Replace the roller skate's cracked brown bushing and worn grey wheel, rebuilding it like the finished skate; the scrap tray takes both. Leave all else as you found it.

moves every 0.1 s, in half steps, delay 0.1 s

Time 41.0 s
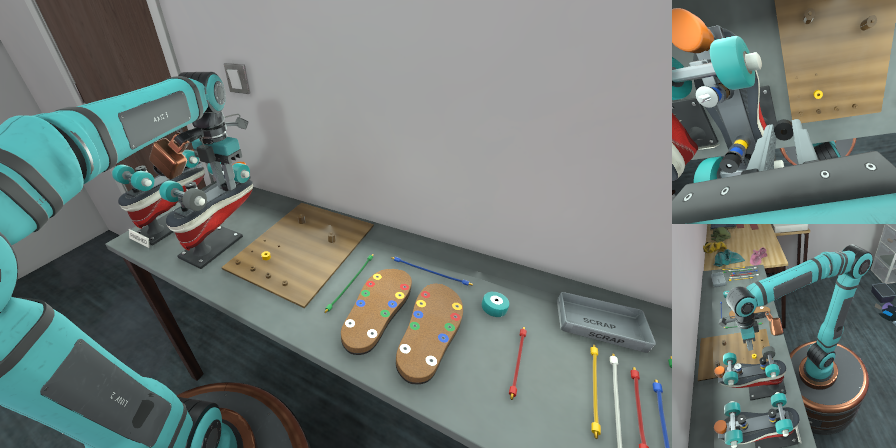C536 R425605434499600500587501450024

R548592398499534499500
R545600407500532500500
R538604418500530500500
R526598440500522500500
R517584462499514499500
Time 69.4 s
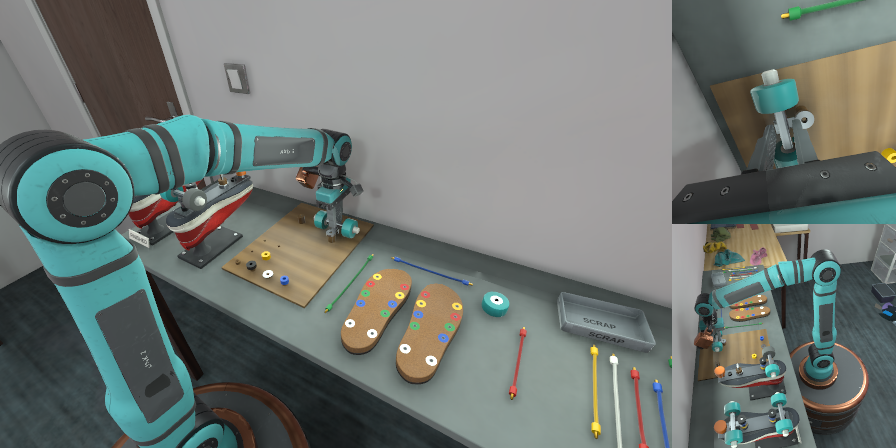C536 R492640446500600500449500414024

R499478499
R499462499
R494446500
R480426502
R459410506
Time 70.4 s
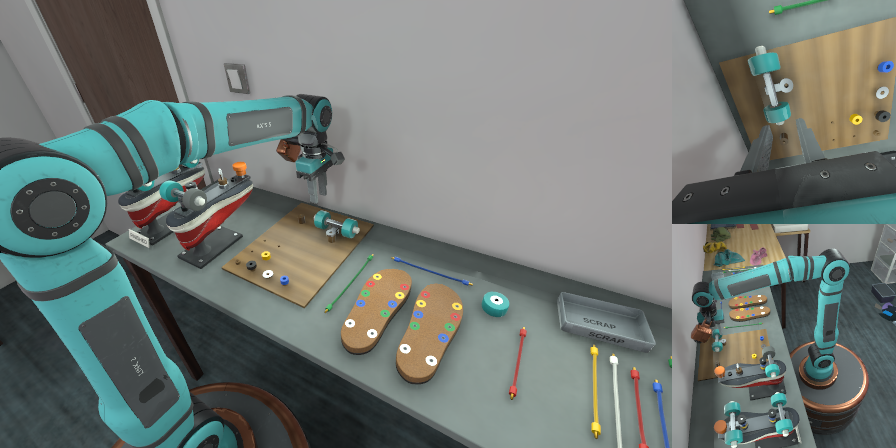C536 R477616449500600500449500414034

R379426520
R376432522
R373434522
R372440523
R370442522
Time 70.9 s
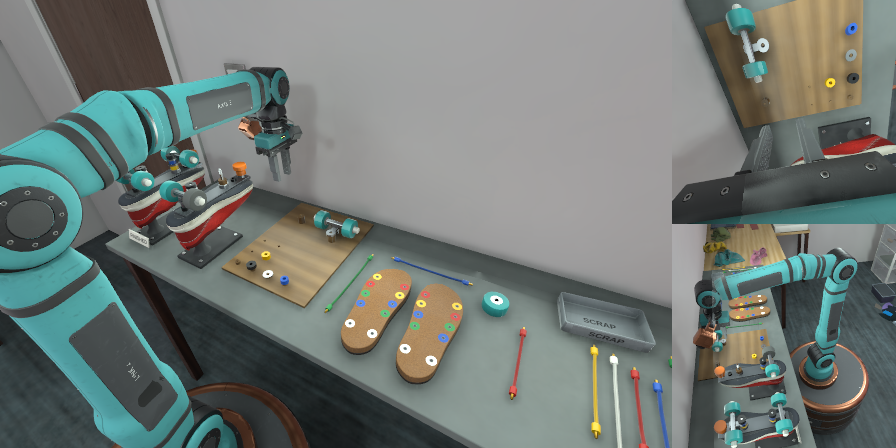C536 R452601454500600500449500414034

R369450523
R366456523
R366466523
R369480523
R390504520
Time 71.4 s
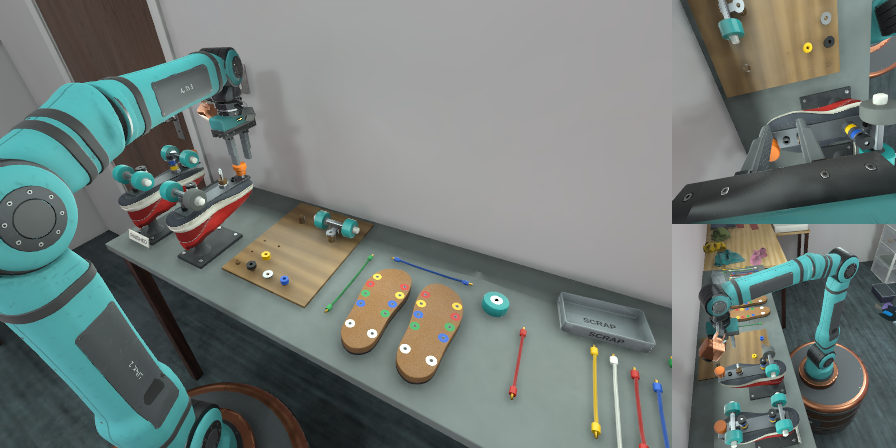C536 R425592459500600500449500414034

R416528515
R450548508
R476558503
R492562500
R499562499
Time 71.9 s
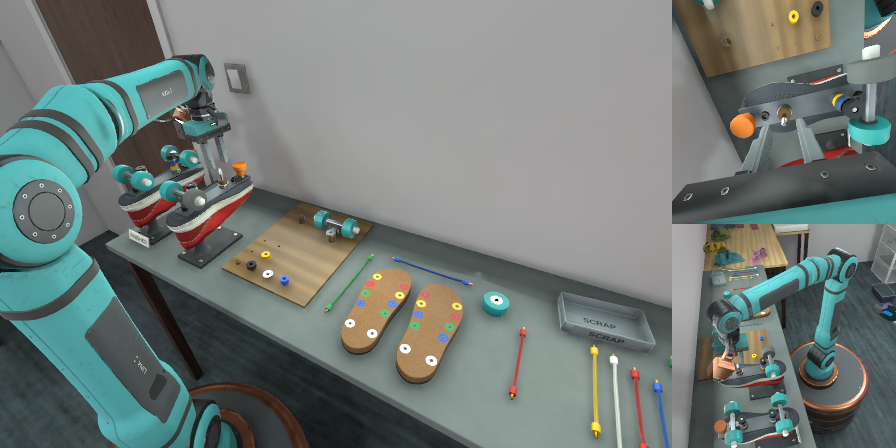C536 R411599462500600500449500414034

R500560497
R501552499
R500534497
R501516499
hold
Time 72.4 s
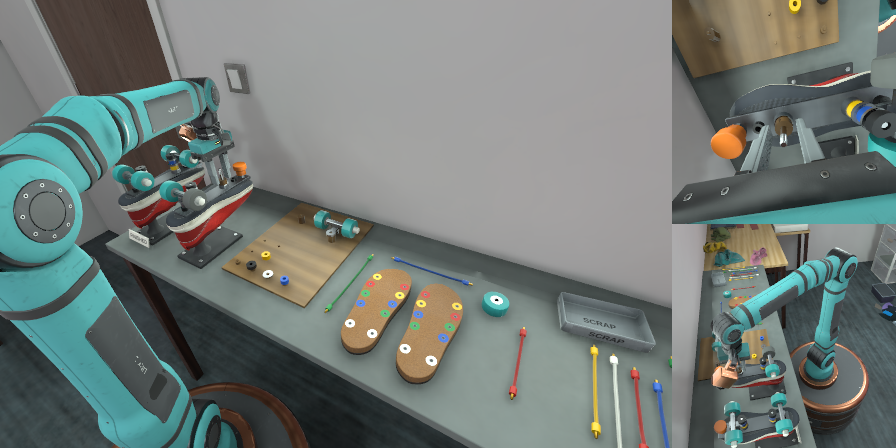C536 R411610462500600500449500414034

R500498497500500500466
hold
hold
hold
R501496499
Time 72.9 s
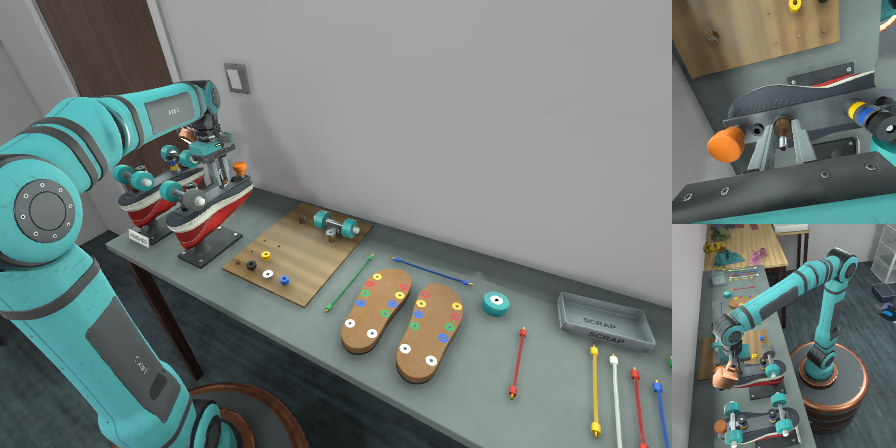C536 R411610462500600500449500414023

R501490499
R501480499
R500472497
R500468497
R500472497
R500478497
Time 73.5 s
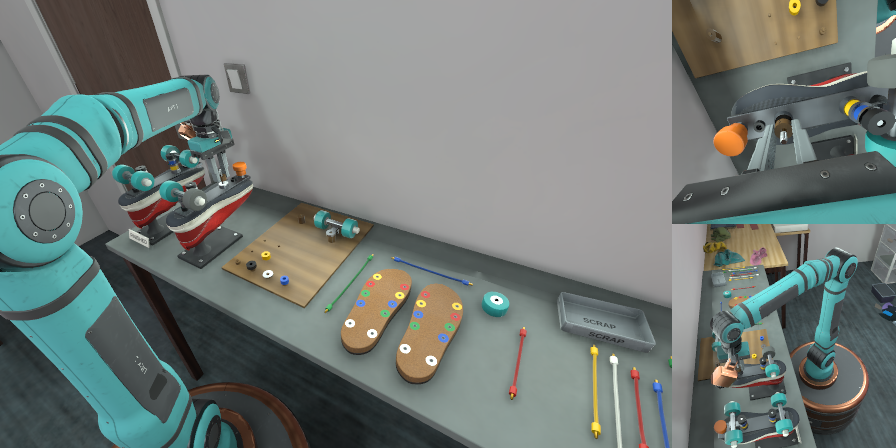C536 R411606462500600500449500414023

R500486497
hold
hold
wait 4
R503498497
hold
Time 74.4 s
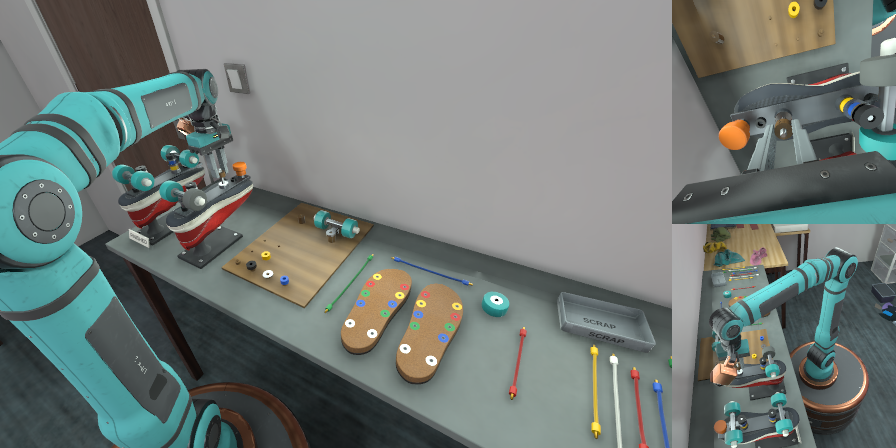C536 R411604462500600500449500414023

hold
hold
R500486497
R500472497
R500452497
R504438496
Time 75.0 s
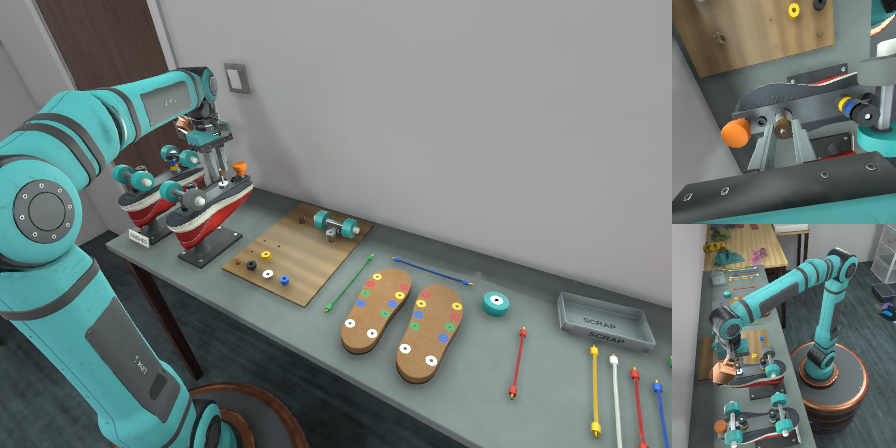C536 R412601462500600500449500414023

R523428487
R550426475
R585436459500502500500
R610452448
R625468441500504500500
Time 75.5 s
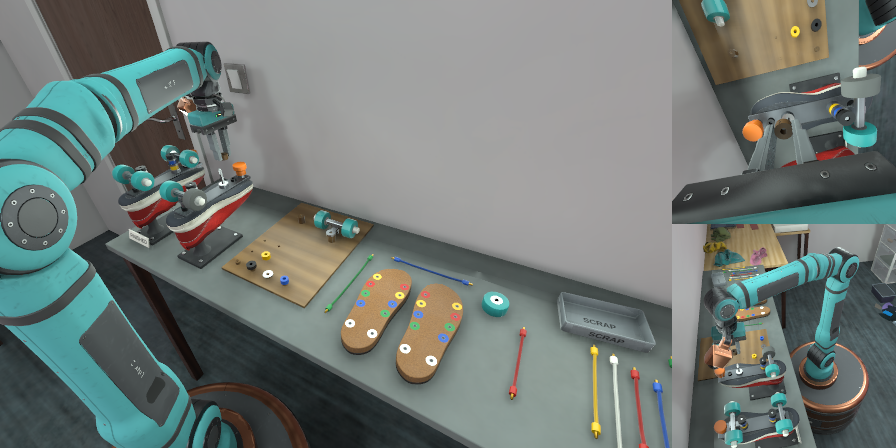C536 R423588457499600500448500415023

R630478437
R633486437500504497500
R634492436500504497500
R634498436500506497500
R634500436499506499500
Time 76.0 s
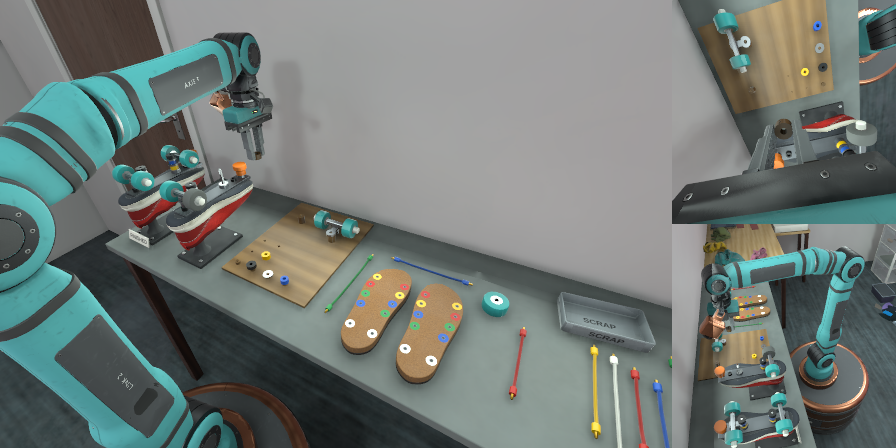C536 R449585444499600500446500416023

R634502436499506499500
R635504437499506499500
R634506436
R633508437500504497500
R633510437500504497500
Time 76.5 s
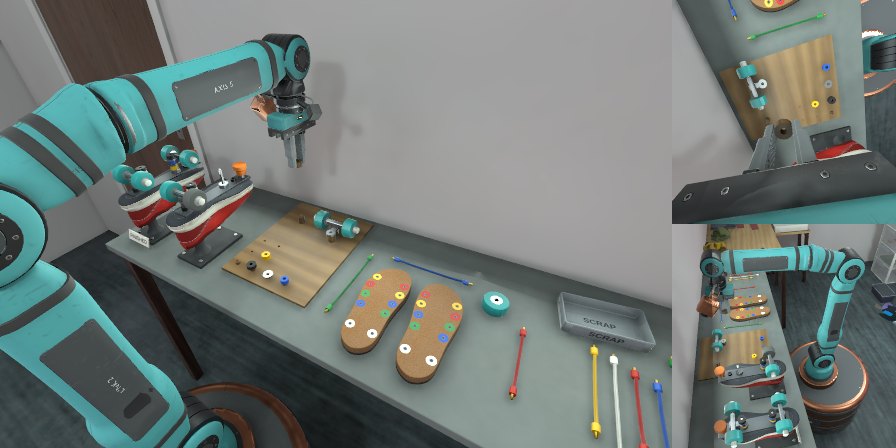C536 R476587432499600500443499418023

R633512437500506497500
R635514437499506499500
R634516436499506499500
R633516437499506499500
R633518437
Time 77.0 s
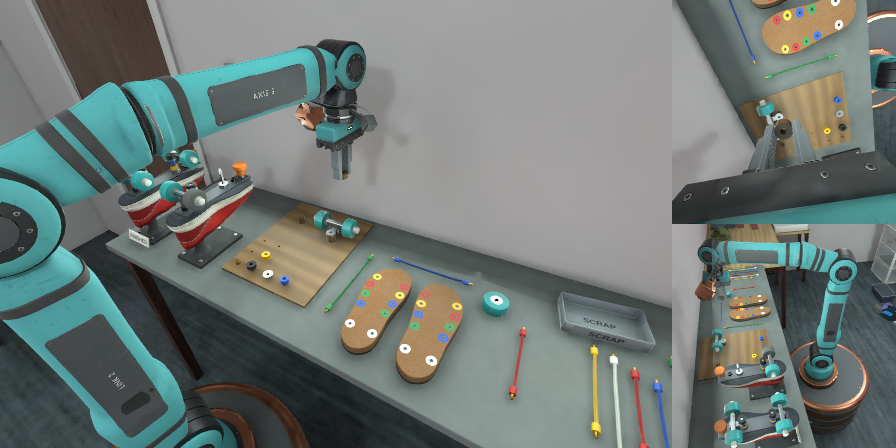C536 R504590419499600501439500420023

R631518438497504497500
R633520437497504497500
R631522438499506499500
R631524438499506499500
R631526438499506499500
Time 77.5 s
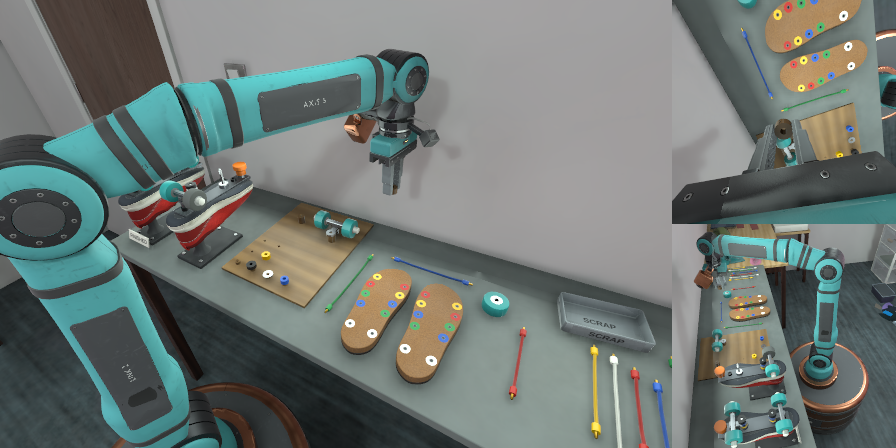C536 R530594407499600500437500423023

R631528438499506499500
R631528438
R630530440500504497500
R630532440500504497500
R627532440499506499500
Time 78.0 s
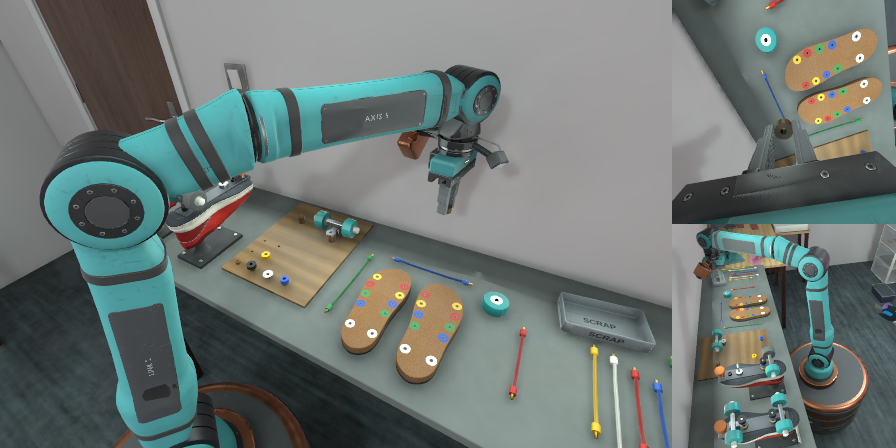C536 R557600395499600500434500425023

R627534440499506499500
R627536440499506499500
R625540441
R624542442500504500500
R623548441500506500500
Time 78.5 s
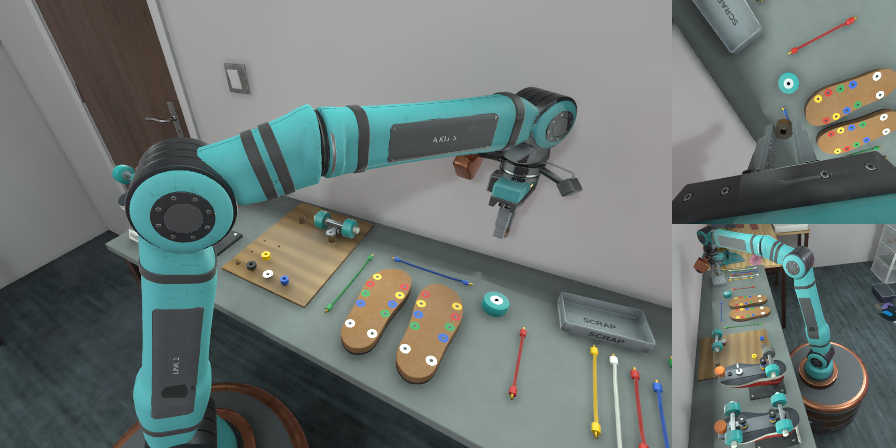C536 R584608383499600500431500427023

R621552442
R618558442500506497500
R615564445
R605574449499504499500
R592584455
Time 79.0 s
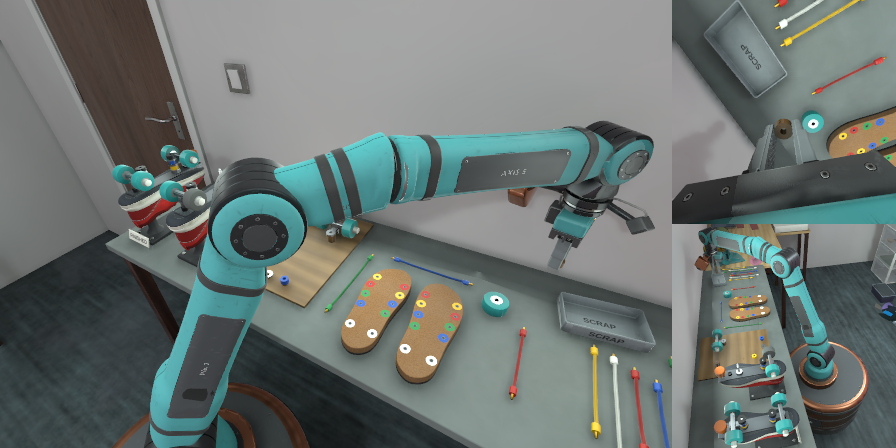C536 R608620371499600500429500430023

R568586467
R540578479
R517558489
R504538496
R499518499
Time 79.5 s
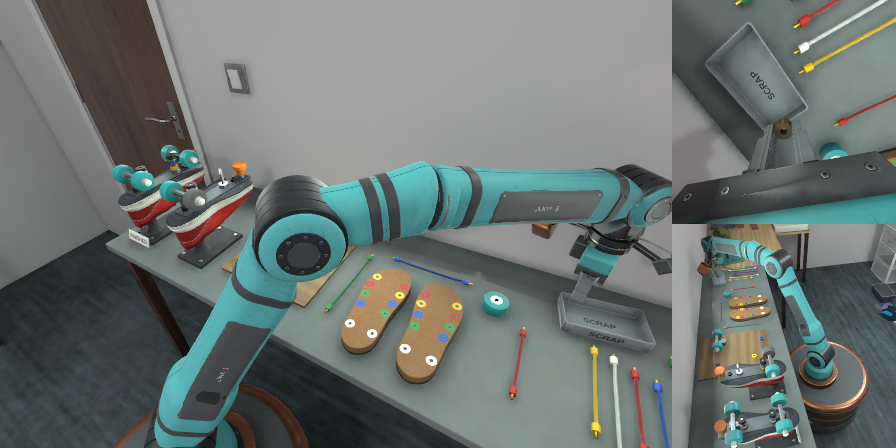C536 R618636367499600500428499430023

R497506500501500499500
R497500500
hold
hold
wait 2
R494496500
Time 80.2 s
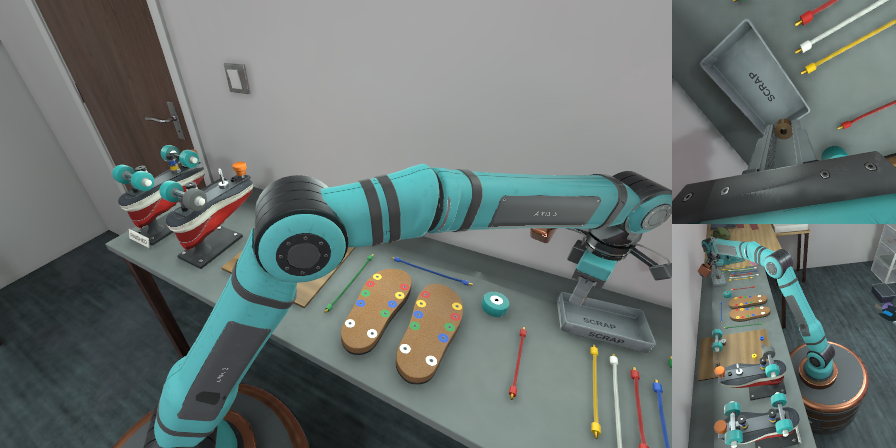C536 R618637367500600500428500430023

hold
hold
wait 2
R509508497
R517522495
R517534495
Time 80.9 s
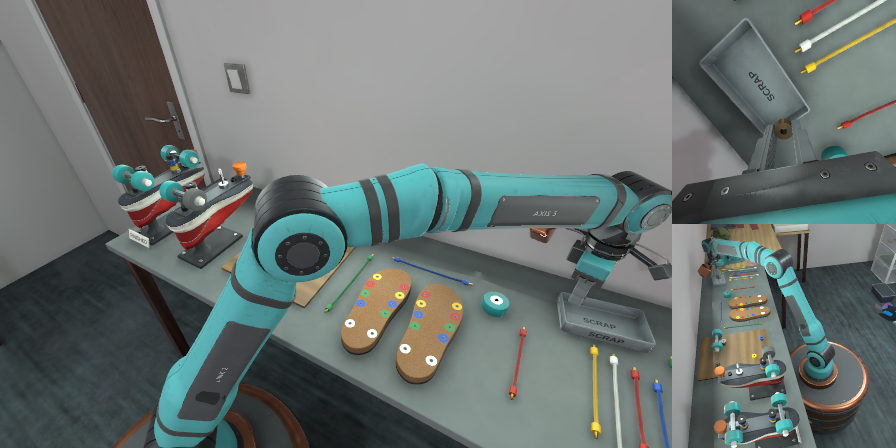C536 R618638367500600500428500430023

R510538496
R501540499
R499542499
R499542499
R499536499
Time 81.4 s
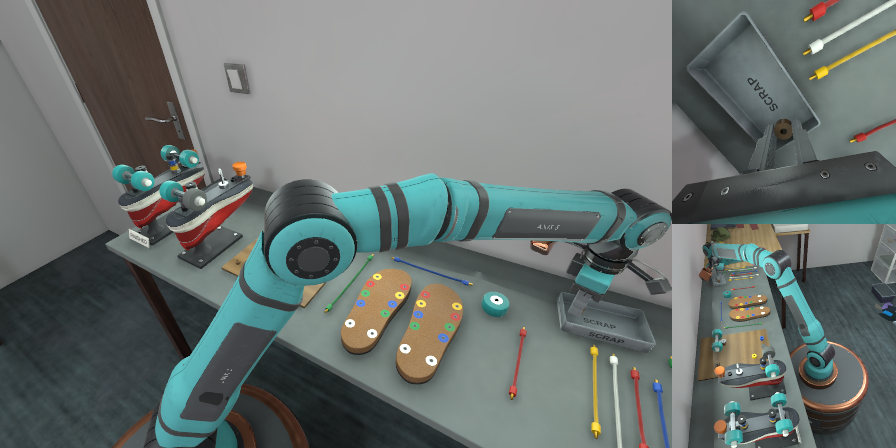C536 R620647367500600500428500430023

R497524500
hold
hold
hold
hold
R497496497500500500510
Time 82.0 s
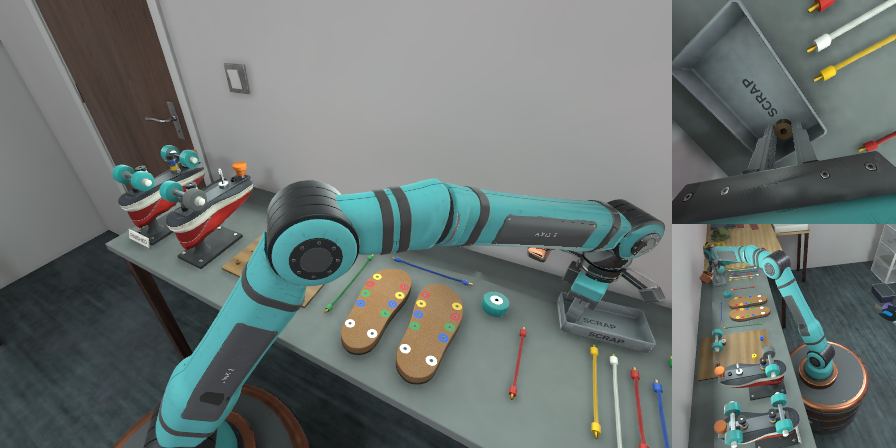C536 R620651367500600500428500430023

R497496497500500500507
hold
hold
R497490500
R497476500
R497458500
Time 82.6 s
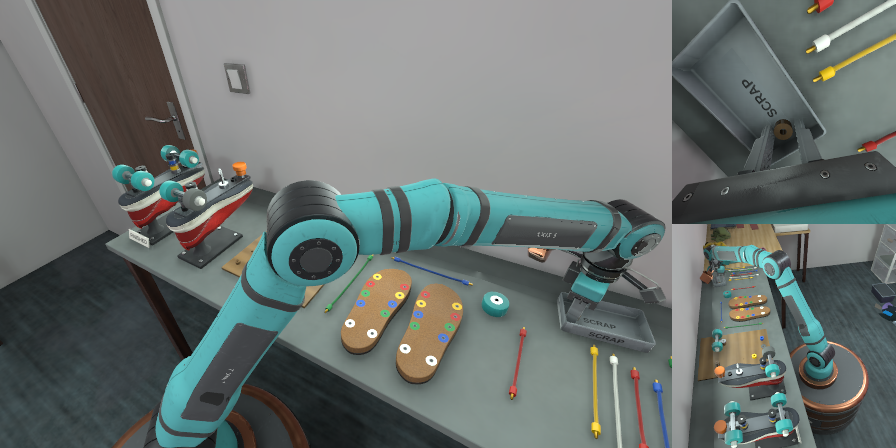C536 R620650367500600500428500430030

R499440499
R487426504
R466416510500502500500
R434416520
R401424529500506500500
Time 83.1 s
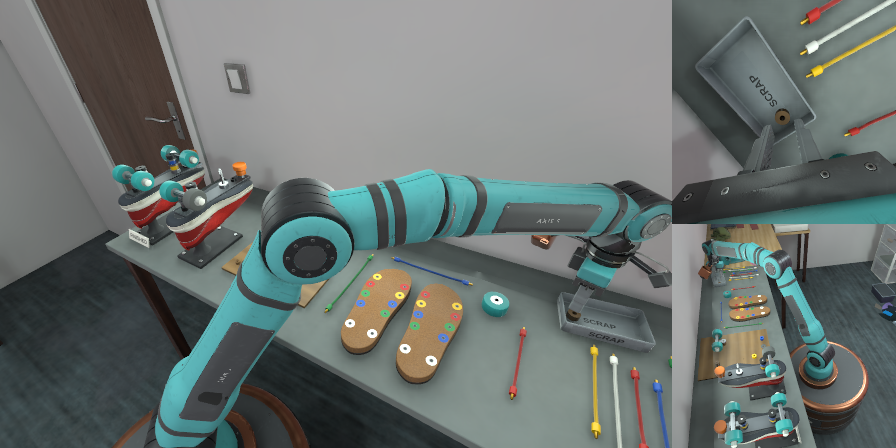C536 R617638368500600500428500431030

R378438536500508500504
R365452540500510500500
R361462541500512500500
R360470543500512500500
R360474543500514500500
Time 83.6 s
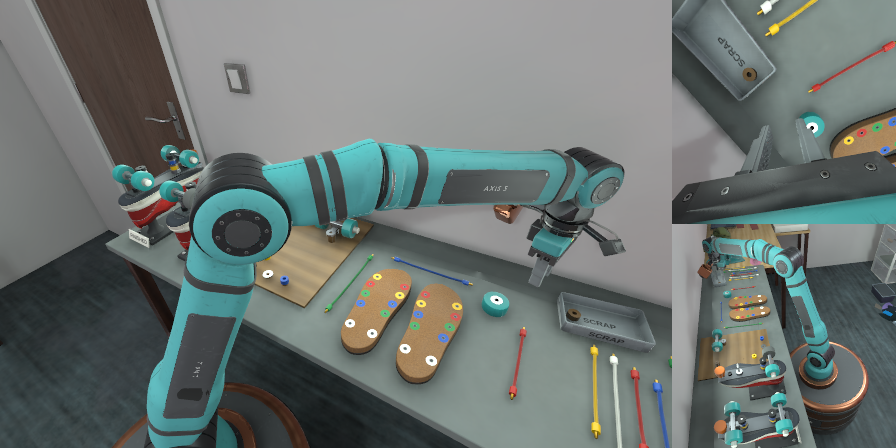C536 R593627375500600500424500435034

R358478544501514501500
R358480544501514501500
R358482544501512501500
R357484543500512500500
R357488543500512500500
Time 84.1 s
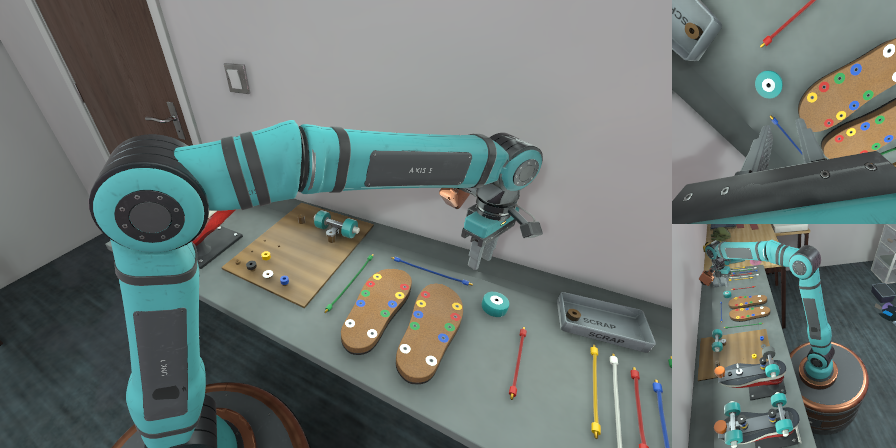C536 R565623385500600500418500443034

R355490544500512500500
R357492546501512501500
R358492544501512501500
R357494543501514501500
R357496543501514501500
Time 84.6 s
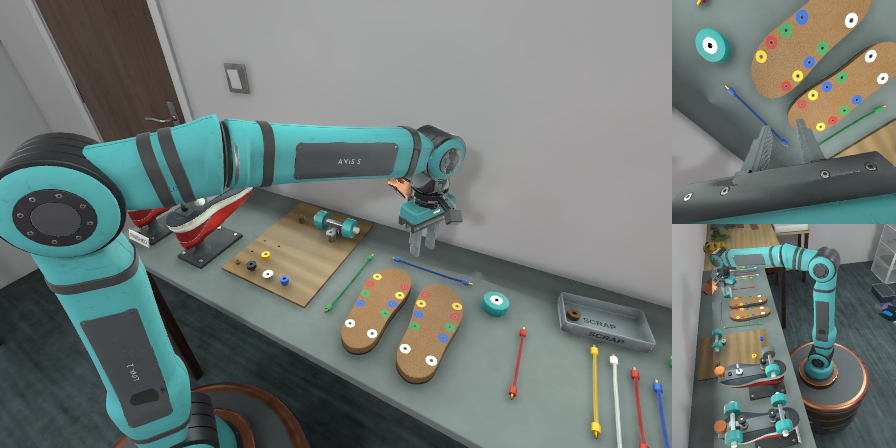C536 R536622394500600500413500450034

R355498544501514501500
R357500546501512501500
R358502544501512501500
R357506543500512500500
R357508543500512500500
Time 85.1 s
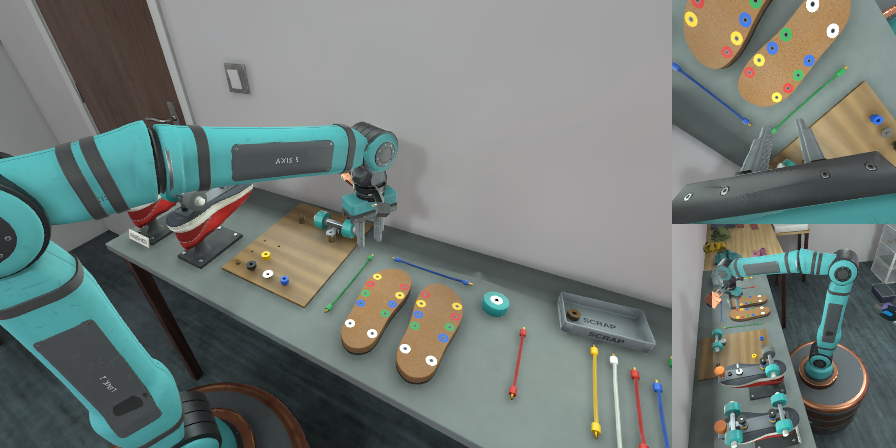C536 R507622403500600500409500458034

R357510543501512501500
R358510544501512501500
R358514544501514501500
R358518544501514501500
R358522544501514501500
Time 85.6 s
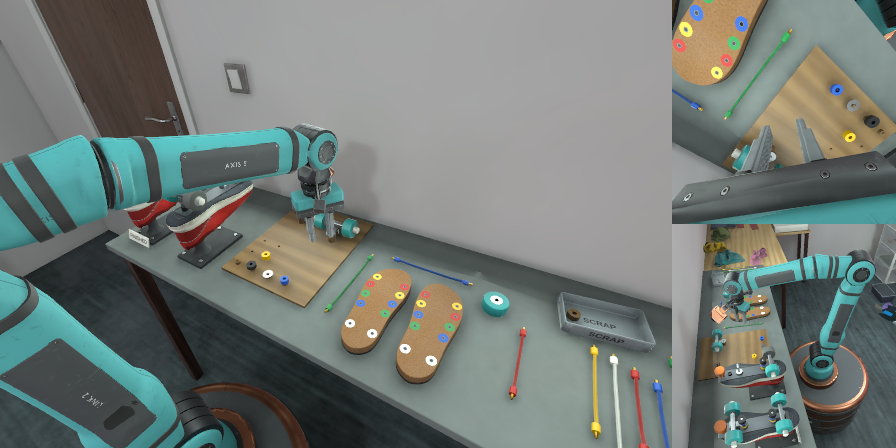C536 R478625412500600499406500467034

R361528544501512501500
R365536543501510501500
R370546542501508501500
R388556535501506501500
R418562527
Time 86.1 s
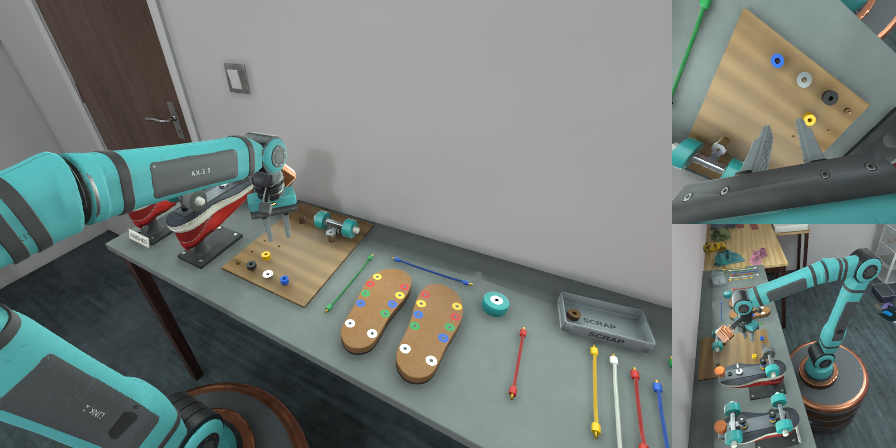C536 R451633421501600499403500474034

R451560515
R479546506
R490530501
R497514500
hold
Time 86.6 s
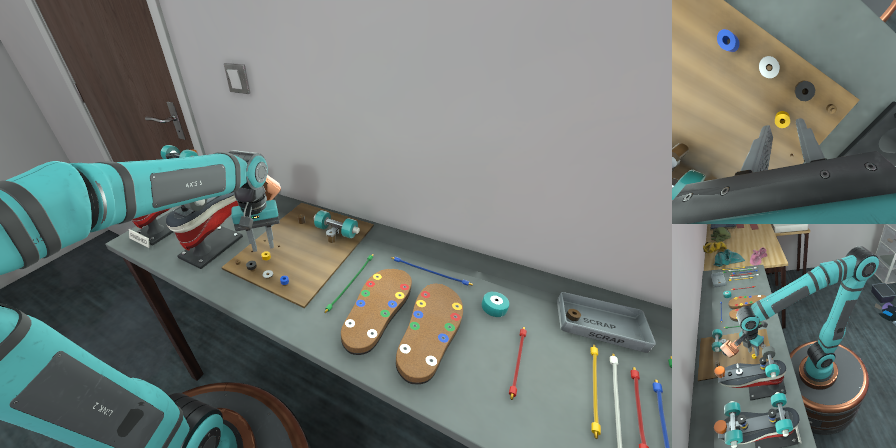C536 R442643424500600500403500475034

hold
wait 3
R501498499
hold
R503500497
hold
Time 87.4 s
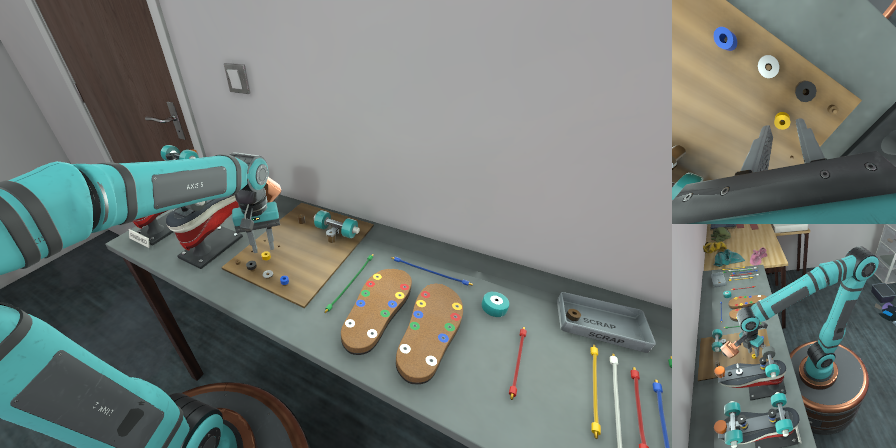C536 R442643424500600500403500475034

hold
R499498499
hold
R499498499
R500506497
R500514497
R500528497
R501536499
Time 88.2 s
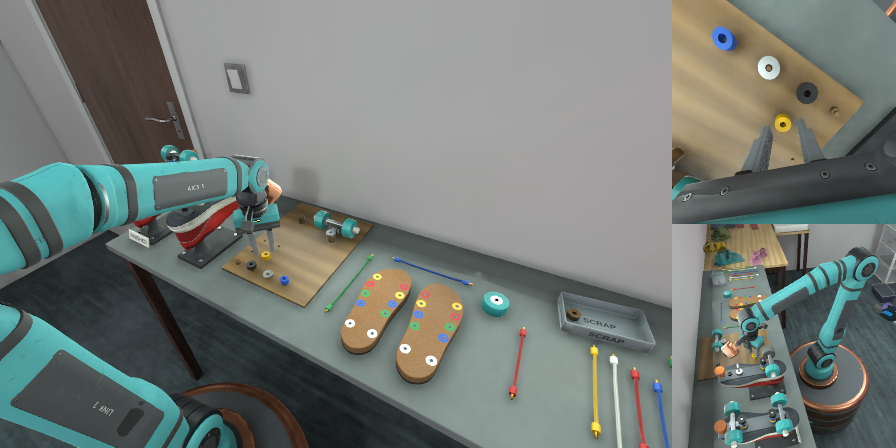C536 R443646423500600500403500475034

R501530499
R500518497
hold
R499500499500500500466
hold
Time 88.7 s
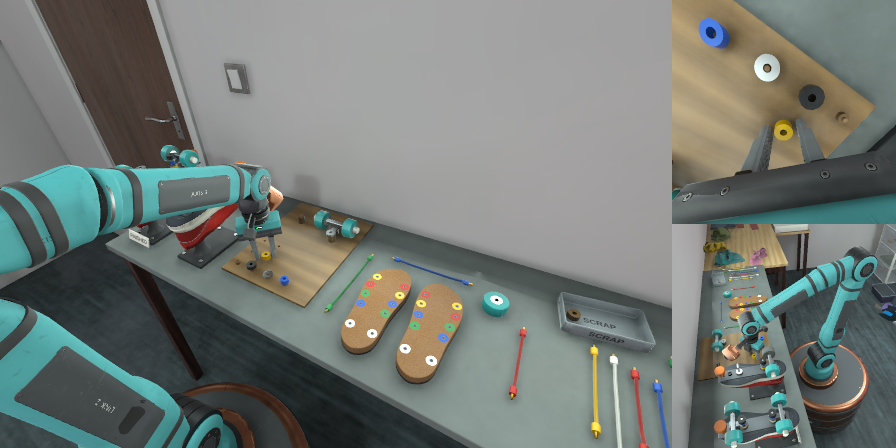C536 R443650423500600500403500475025

hold
hold
hold
hold
R499476499
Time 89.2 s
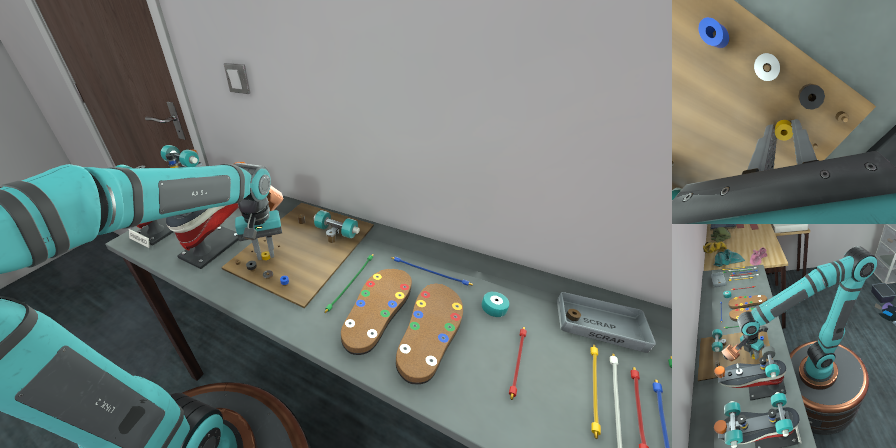C536 R443650423500600500403500475023

R497452500
R493420507
R485400516500496500500
R475386532500492500500
R464382541500488500500
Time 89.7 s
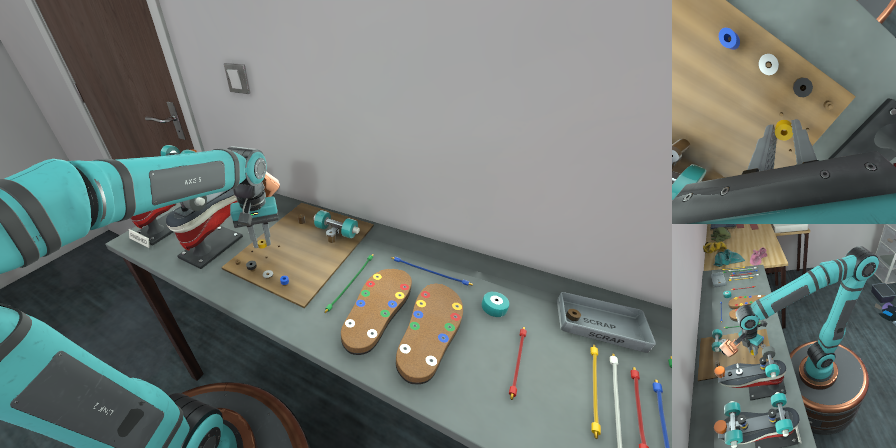C536 R441635426500600500404500474023

R456384552500486500500
R451388556501486501500
R447392563501486501500
R445394564501486501500
R444398569500486500500
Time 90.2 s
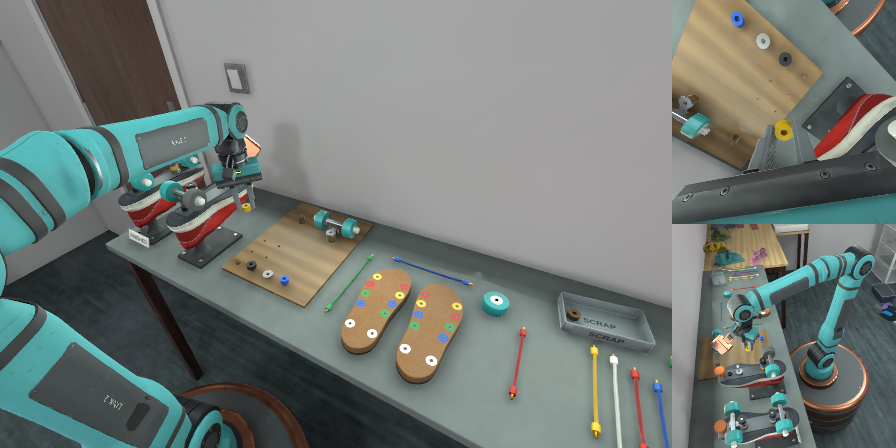C536 R431612438500600500407500464023

R442398570500486500500
R439404573500486500500
R438406574501486501500
R436414575501486501500
R439426573500488503500
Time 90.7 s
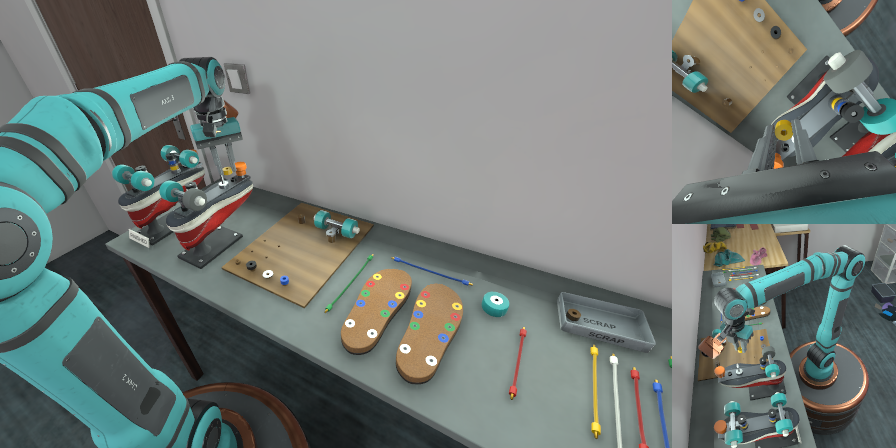C536 R419593453500600500411500455023

R448458562499492501500
R462492544
R478514523500498500500
R490520510
hold
